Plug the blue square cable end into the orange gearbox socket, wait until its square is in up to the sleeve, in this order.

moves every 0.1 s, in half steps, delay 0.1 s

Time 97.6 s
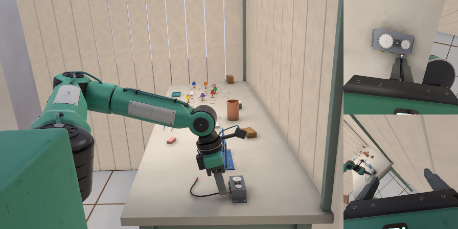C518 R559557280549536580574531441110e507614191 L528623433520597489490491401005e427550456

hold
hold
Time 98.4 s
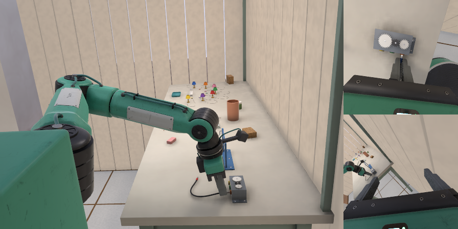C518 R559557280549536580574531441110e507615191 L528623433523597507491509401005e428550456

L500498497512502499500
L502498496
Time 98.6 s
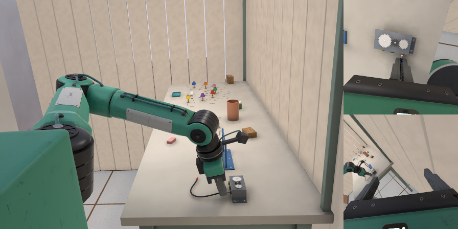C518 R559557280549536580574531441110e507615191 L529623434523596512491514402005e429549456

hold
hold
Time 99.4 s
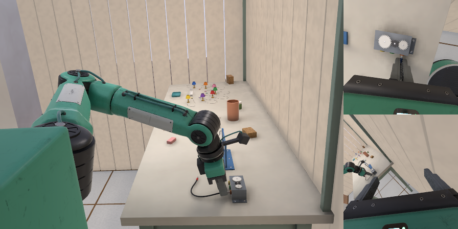C518 R559557280549536580574531441110e506614191 L529623433523597512491515402005e431546456

L498496497e513464498
Le518464497
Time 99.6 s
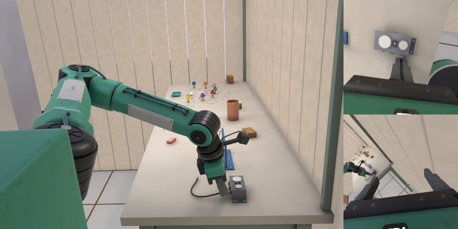C518 R559557280549536580574531441110e507614191 L529623433523597512491515401005e432540456

Le519462496
L499496498e515464496
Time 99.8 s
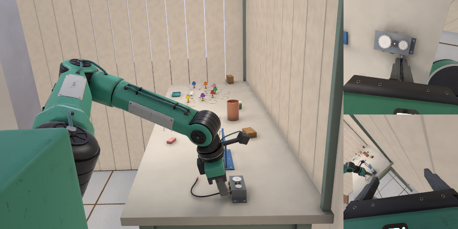C518 R559557280549536580574531441110e507614191 L529624433523597512491514401005e434536455

Le516464495
Le518464494
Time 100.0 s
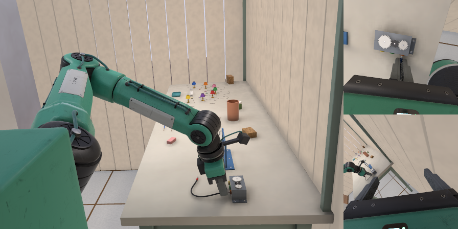C518 R559557280549536580574531441110e506614191 L529624433523597512491514401005e434534455

Le520462493
Le521462492
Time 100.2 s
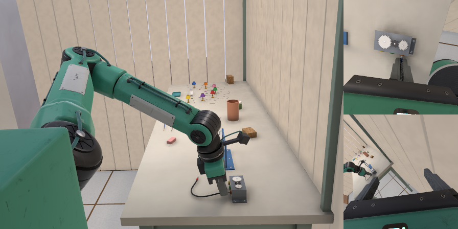C518 R559557280549536580574531441110e506614191 L529624433523597512491514401005e437528454

Le523460490
Le524458489
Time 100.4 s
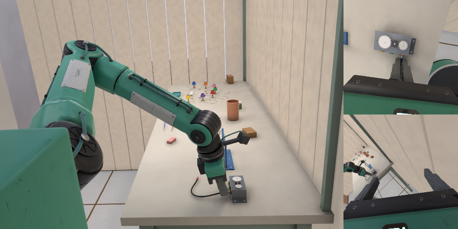C518 R559557280549536580574531441110e506614191 L529624433523597512491514401005e438526454

L500494497e526458488
Le529456486
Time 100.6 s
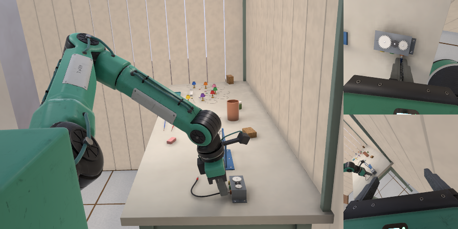C518 R559557280549536580574531441110e506614191 L529624433523597512491514401005e440522453

Le532458483
Le531454482
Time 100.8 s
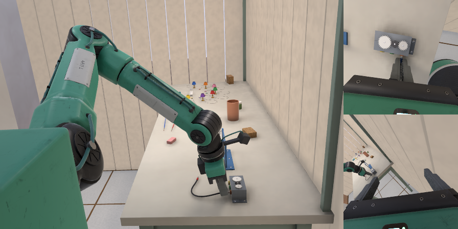C518 R559557280549536580574531441110e507614191 L529624433523597512491514401005e445515450

L498494497502502499500e534452479
Le539452476
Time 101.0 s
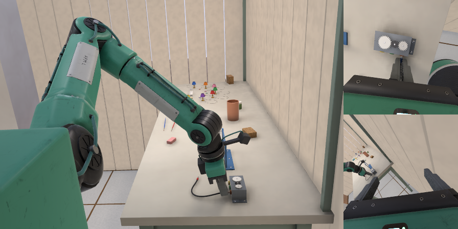C518 R559557280549536580574531441110e507614191 L529624433523597512491514401005e447512449

L499494496e541452475
Le544452469
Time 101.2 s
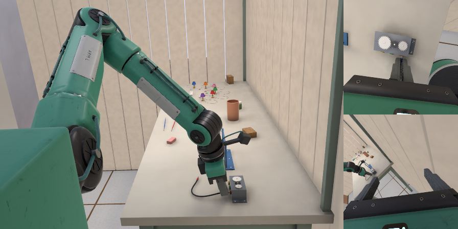C518 R559557280549536580574531441110e506614191 L529624434523597512491515402005e453505445

Le548452467
Le550454463
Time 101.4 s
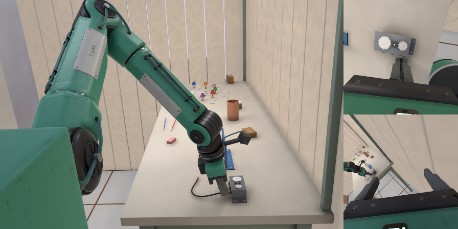C518 R559557280549536580574531441110e506614191 L529624434523597512491515402005e458499442

Le553454461
Le555456457
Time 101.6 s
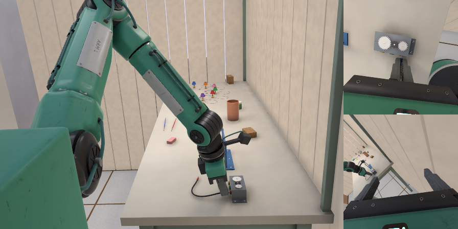C518 R559557280549536580574531441110e506614191 L529624434523597512491515402005e460497440

Le558460454
L498496494e560464453
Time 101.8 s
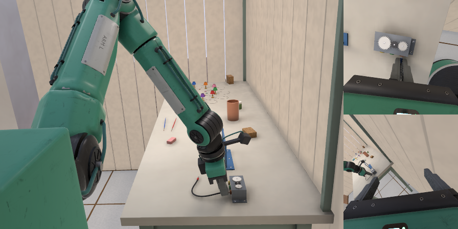C518 R559557280549536580574531441110e506614191 L529624434523597513491515402005e469490433

Le562466449
Le563470448
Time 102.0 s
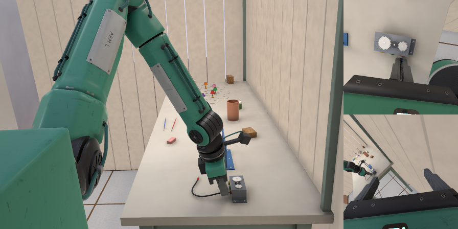C518 R559557280549536580574531441110e507614191 L529624434523596513491515402005e475487428

L498496494e561476447
Le556480451
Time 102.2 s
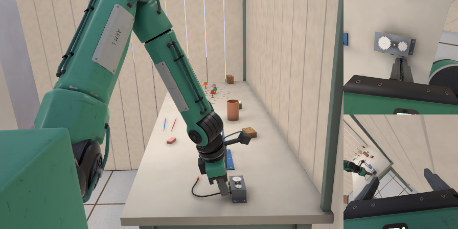C518 R559557280549536580574531441110e507614191 L529624434523596513491515402005e478485425

L498496494497502500500
Le538490467
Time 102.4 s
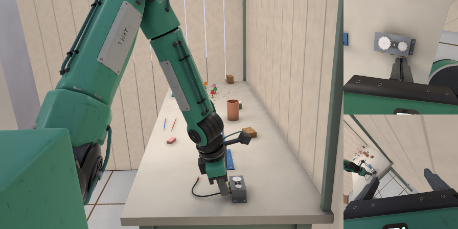C518 R559557280549536580574531441110e507614191 L529624434523596513491515402005e486483418

L497496492e524496479
Le518498487
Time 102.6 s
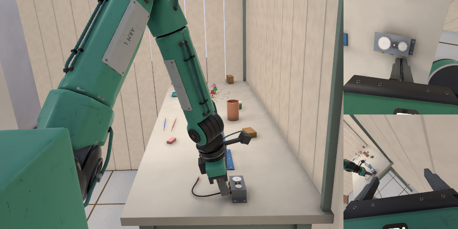C518 R559557280549536580574531441110e507614191 L529624434523597512491515401005e488482417

hold
Le515498486
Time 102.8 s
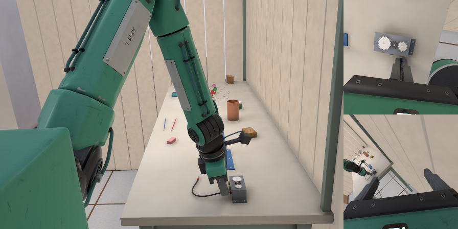C518 R559557280549536580574531441110e506614191 L529624434523597513491515402005e489482416

L500496493494502499500
L497496492483502500500e529500478
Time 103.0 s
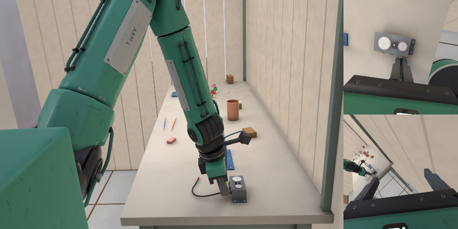C518 R559557280549536580574531441110e506614191 L529624434523597513491515401005e490482415

L492496493470502503500e518504494
L490496493464502505500e504510509
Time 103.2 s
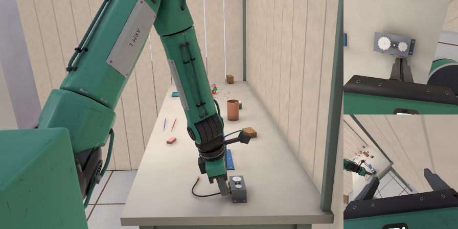C518 R559557280549536580574531441110e506614191 L529624434523597506491508401005e493482413

L490496493466500505500e502514516
L491496492475500504500e500514517
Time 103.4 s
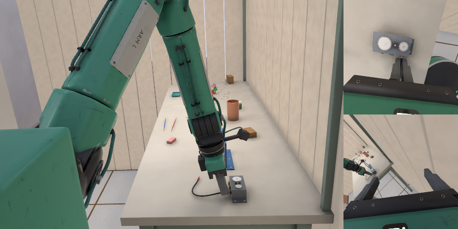C518 R559557280549536580574531441110e506614191 L529624434522597496490498401004e493482413

L492496493480500503500e499514518
L492496493482500503500e496514518
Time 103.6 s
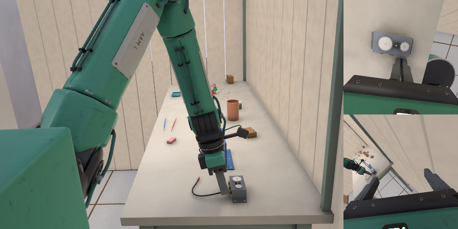C518 R559557280549536580574531441110e506614191 L529623434521597487491489401004e493483415

L492498493484502502500e496514518
L496502495e496512515
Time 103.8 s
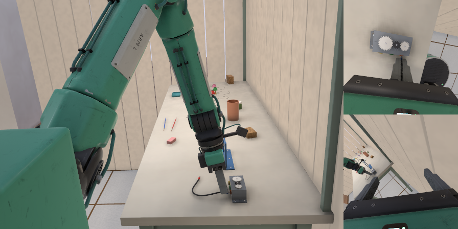C518 R559557280549536580574531441110e506614191 L529623434520596481491483402003e492484417

L500500497496500501500e498508511
hold
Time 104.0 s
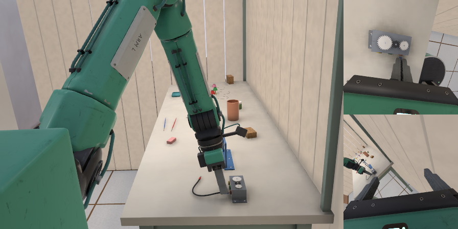C518 R559557280549536580574531441110e507614191 L529623433520595478490479403003e491485418

hold
hold
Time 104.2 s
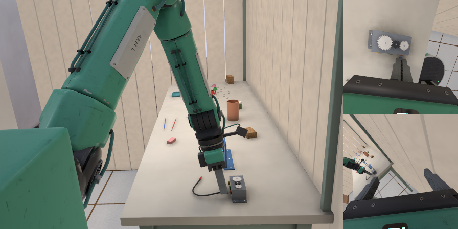C518 R559557280549536580574531441110e506614191 L529623433519595477490479403003e491485419

hold
L500498500
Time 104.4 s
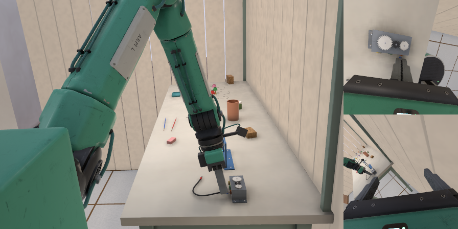C518 R559557280549536580574531441110e506614191 L529623433519595477490479403003e491485419

L500496503500500500516e493504508
Le493502508
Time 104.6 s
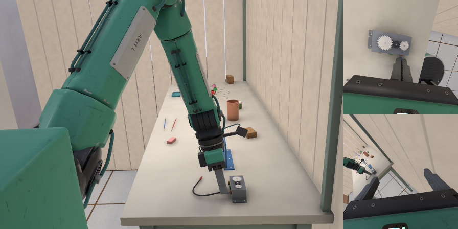C518 R559557280549536580574531441110e506614191 L529623433519595477490478403003e491485419

hold
hold
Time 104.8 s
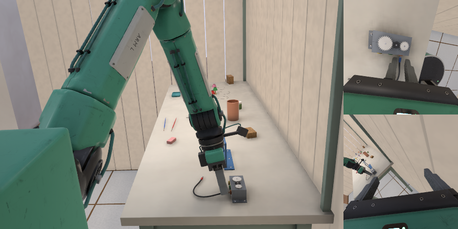C518 R559557280549536580574531441110e506614191 L529623433519595477490478403019e490486420

L498498501
L498500501
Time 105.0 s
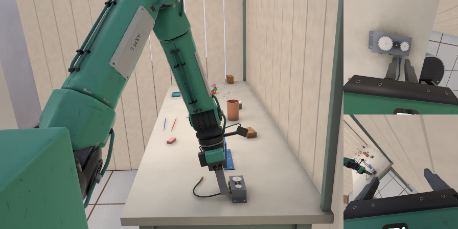C518 R559557280549536580574531441110e506614191 L529623434519595477490478403019e490486420

L498504501500498500500e494506509
L497506500e492508513
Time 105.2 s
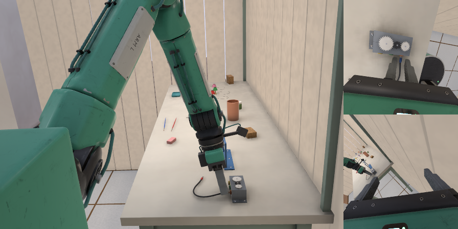C518 R559557280549536580574531441110e506614191 L529623434519595477491478403019e490486420

L499504498e494508512
hold
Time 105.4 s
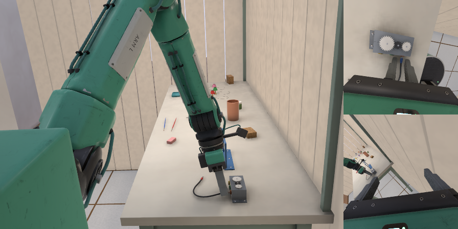C518 R559557280549536580574531441110e507614191 L529624434519595477491478403019e488487422

hold
L497498500
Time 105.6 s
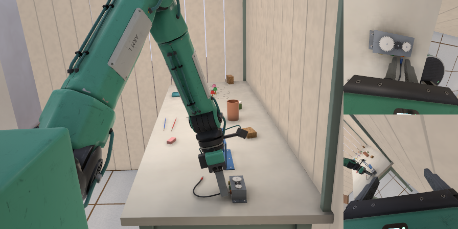C518 R559557280549536580574531441110e507614191 L529624434519595477491478403019e488487422

hold
hold
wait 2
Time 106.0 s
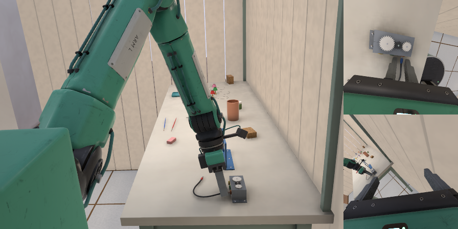C518 R559557280549536580574531441110e507614191 L529625434519595477491478403019e488487422

L498498497502500499496
hold
hold
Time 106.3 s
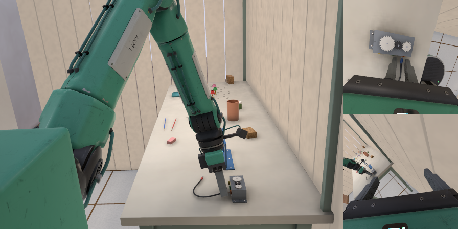C518 R559557280549536580574531441110e507614191 L529625434519595477491479403019e488487422

hold
hold
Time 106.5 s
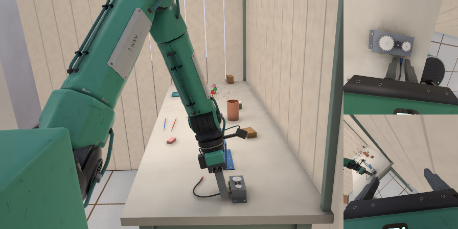C518 R559557280549536580574531441110e507614191 L529625434520595478491479403017e488487423

L497496500500500500496
hold
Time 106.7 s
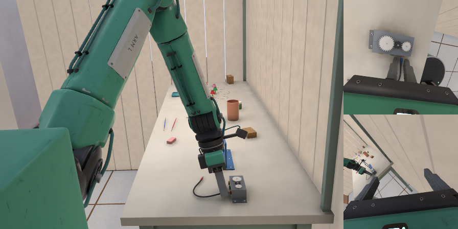C518 R559557280549536580574531441110e507614191 L529625434520595478491479403015e488487423

L497498500500500500497
L499498498
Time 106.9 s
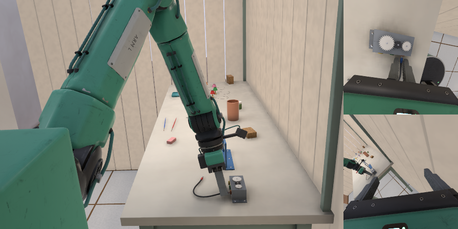C518 R559557280549536580574531441110e507614191 L529624434520595477491479403006e487487422

L499498498500500500497
hold
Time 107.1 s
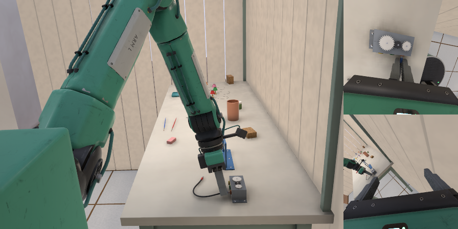C518 R559557280549536580574531441110e507614191 L529624434520595477491479403006e488487423

hold
L499498498500500500506
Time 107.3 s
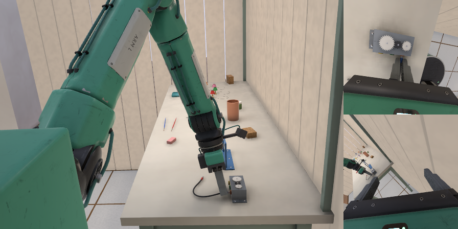C518 R559557280549536580574531441110e507614191 L529624434519595477491479403005e488487422

hold
hold
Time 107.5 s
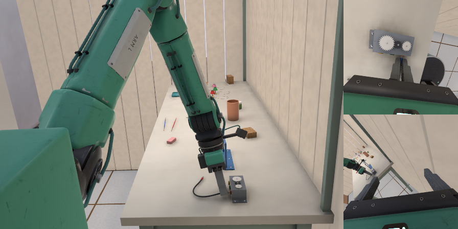C518 R559557280549536580574531441110e507614191 L529624434519595477491479403005e488487422

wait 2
L502498499500500500490
L505498496
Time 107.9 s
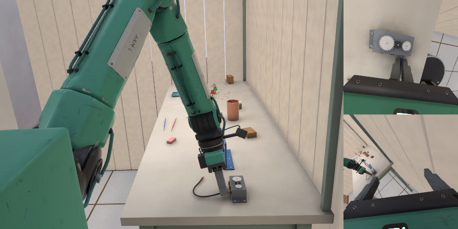C518 R559557280549536580574531441110e507614191 L529624434519595477491478403005e488487422

L508498497
L510498497
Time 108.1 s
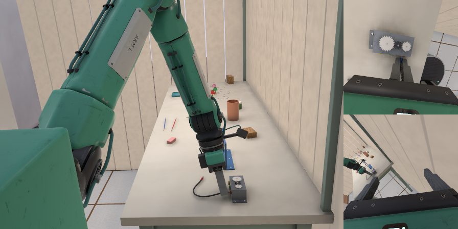C518 R559557280549536580574531441110e507614191 L529624434519596477491479403005e488487422

L512498496
L510498497
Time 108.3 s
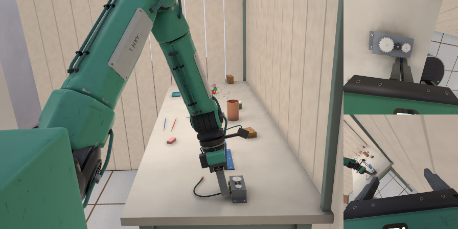C518 R559557280549536580574531441110e507614191 L530624434518596477491478403005e489487421

hold
hold
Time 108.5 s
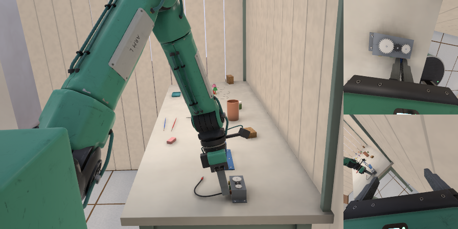C518 R559557280549536580574531441110e507614191 L530624434518596477491478403005e490487421

L503500498
L499500498
hold
